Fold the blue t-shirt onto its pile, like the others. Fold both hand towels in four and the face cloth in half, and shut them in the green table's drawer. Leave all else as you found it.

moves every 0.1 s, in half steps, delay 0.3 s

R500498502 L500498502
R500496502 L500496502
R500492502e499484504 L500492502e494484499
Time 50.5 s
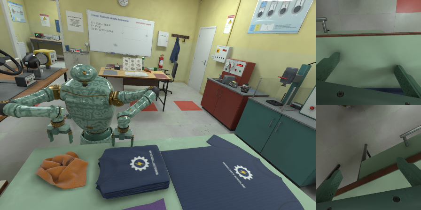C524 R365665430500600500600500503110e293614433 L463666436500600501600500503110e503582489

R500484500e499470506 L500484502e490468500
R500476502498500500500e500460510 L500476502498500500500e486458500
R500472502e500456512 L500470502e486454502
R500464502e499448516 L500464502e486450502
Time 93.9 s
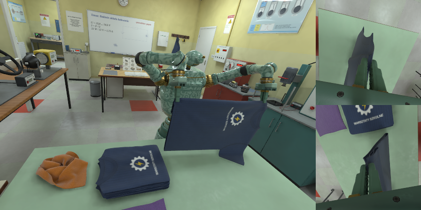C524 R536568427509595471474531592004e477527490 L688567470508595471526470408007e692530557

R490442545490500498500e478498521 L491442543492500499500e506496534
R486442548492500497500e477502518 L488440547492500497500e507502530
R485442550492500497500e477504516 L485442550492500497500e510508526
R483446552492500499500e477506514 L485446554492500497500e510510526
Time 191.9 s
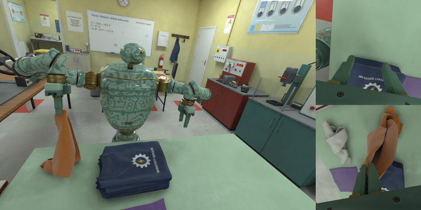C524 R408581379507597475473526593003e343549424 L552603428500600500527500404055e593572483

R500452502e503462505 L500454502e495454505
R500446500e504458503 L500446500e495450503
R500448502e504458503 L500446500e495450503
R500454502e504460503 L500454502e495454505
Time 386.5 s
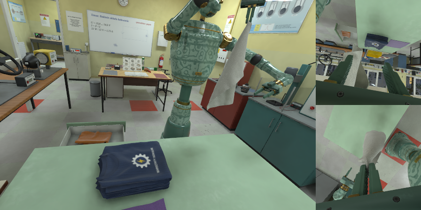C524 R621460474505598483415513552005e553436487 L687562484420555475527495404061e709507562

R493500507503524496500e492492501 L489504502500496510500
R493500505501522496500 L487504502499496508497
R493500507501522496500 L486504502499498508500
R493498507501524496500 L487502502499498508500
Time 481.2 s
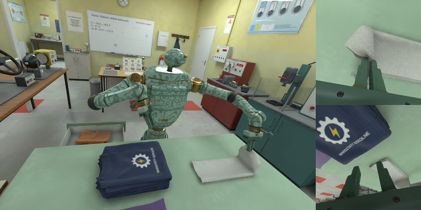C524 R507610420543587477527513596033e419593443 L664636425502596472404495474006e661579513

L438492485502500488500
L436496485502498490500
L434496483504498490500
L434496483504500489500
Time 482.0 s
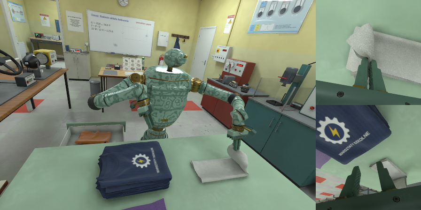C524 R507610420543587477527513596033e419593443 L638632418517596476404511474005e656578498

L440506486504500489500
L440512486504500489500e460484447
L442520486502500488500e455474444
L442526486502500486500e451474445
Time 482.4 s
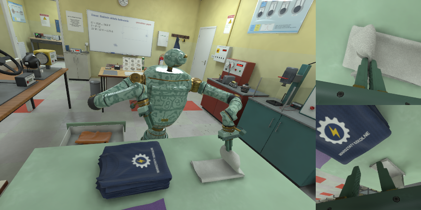C524 R507610420543587477527513596033e419593443 L625632415525594478406518473005e650577487

L442530486502500488500e446482446
L443536488504498489500e440492447
L447538489504498489500e437496451
L457532491502500490500e448502463
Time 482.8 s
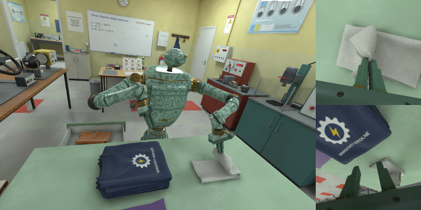C524 R507610420543587476527513596033e419593443 L612637411533592481408528473005e641574476

L469522493501500494500
L484512497501500496500
L494504501
hold
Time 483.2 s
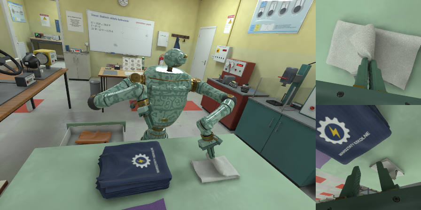C524 R507610420543587477527513596033e419593443 L601644409541590483411536473005e628573466

hold
hold
L494502499503500496500
L486508498503500492500e470494483
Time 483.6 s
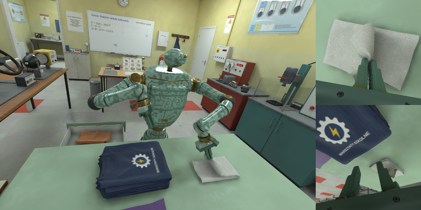C524 R507610420543587477527513596033e419593443 L599646408542589483411537473005e626573464

L476514496505498485500e448490473
L470516497507498481500e432498468
L468518495509498481500e428508471
L470522497509498481500
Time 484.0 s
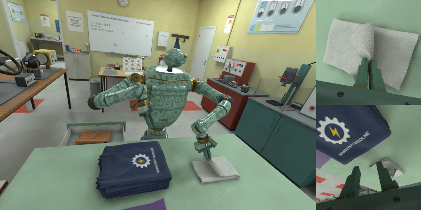C524 R507610420543587477527513596033e419593443 L597647408546588485413541474005e623573463

L472524497510498479500
L472524495508498479500
L472524495508498479500
L474524498508500479500
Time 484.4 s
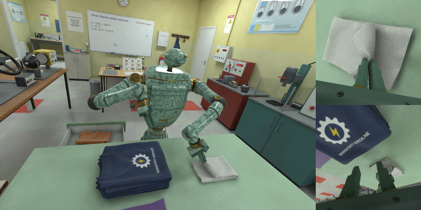C524 R507610420543587477527513596033e419593443 L591652407558581492420555475005e608574457

L480520499507500483500
L486514500506498489500
L492506499503500494500
hold
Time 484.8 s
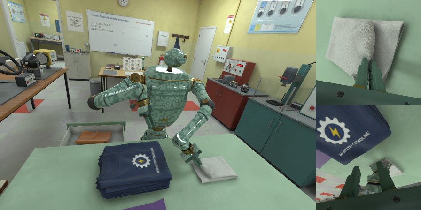C524 R507610420543587477527513596033e419593443 L586658406570571498430568479005e588582454

hold
hold
hold
L500500502500500500510
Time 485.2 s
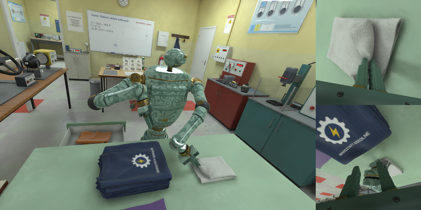C524 R507610420543587477527513596033e419593443 L585659405572569499432570479005e584584455

L498500502500500500504
hold
L498498500500500500508
hold
hold
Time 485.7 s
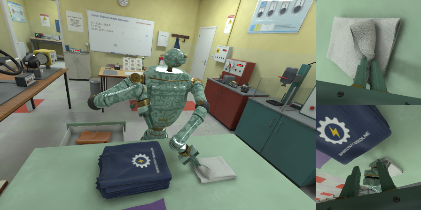C524 R507610420543587477527513596033e419593443 L584659405572569499432570479008e584584455

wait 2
L498500502
L490502498497500504500
L481504493497498508500
L468504488495500515500
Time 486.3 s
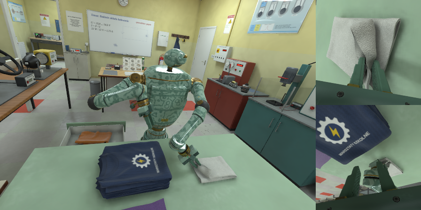C524 R507610420543587477527513596033e419593443 L584659405572569499432570479016e584584455

L454504486495500519500
L450502483494500521500
L452502484494500523500
L466494486491500527500
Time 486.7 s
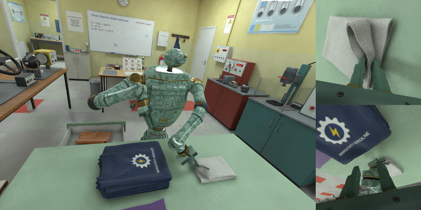C524 R507610420543587477527513596033e419593443 L580659404568574498428566478016e583585455

L484482489491500529500
L495466491490500533500
L499456494490500533500
L503454496491500529500
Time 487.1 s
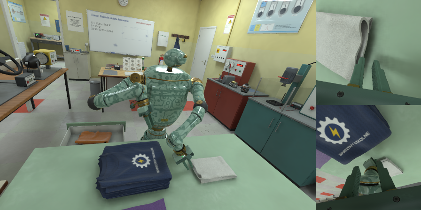C524 R507610420543587477527513596033e419593443 L570660400554584494418551475016e583585455

L508460499492500523500
L518466501493500519500
L528470503493500517500
L536472504493500517500
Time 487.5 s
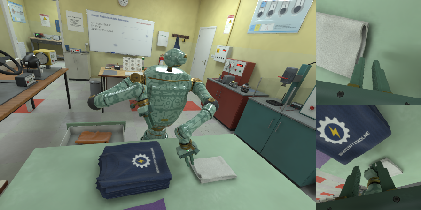C524 R507610420543587477527513596033e419593443 L570652399535593488409530472016e599579455

L540474505493500515500
L537480506494500513500
L530488505494500509500
L516494503
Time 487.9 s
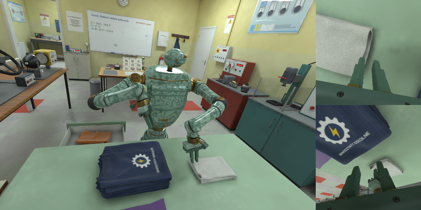C524 R507610420543587477527513596033e419593443 L575645399522596482406516471016e613576458

hold
hold
hold
R500500498497494504500 L500494500500500502503
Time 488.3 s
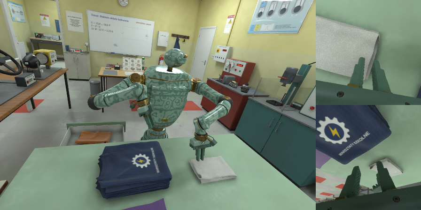C524 R507610420543587477527513596033e419593443 L581642400515597479405508471016e622575462

R501500492493486505503 L498490498500500502505
R502500486490480509500 L497484495
R501500482488474512500 L495480493498498502503
R502500478485470514500 L495478491496496501500
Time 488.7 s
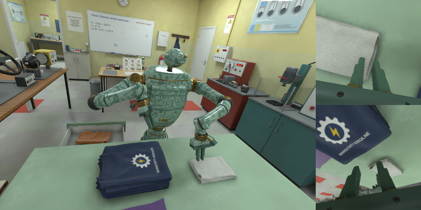C524 R507610420543587477525513596033e419592443 L581642400515597479405508471018e622575462

R502502476485470514500 L495478491496496501503
R502502476486472512500 L493478493
R502500476486472512503 L493480493498498502503
R504500476485470514500 L495480493498498502500
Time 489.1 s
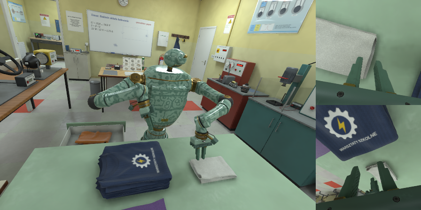C524 R507610416540589477506523597036e421590441 L580638398514596478405507469024e622573462

R504500474485470514500 L495480491498498502504
R505502472486472512500 L495480491498498502500
R503502472486472512500 L493480491496498501503
R503500472485472514500 L493482491496498501500
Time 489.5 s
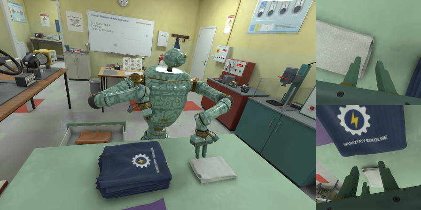C524 R508611410536590476482532593039e423588438 L579634397514596476406505468030e621571462

R503500470485470514504 L493482491498498502503
R505500470486470512500 L495482491498498502500
R503500470486472512500 L495482491498498502503
R503500470486472512500 L493484491496498501500
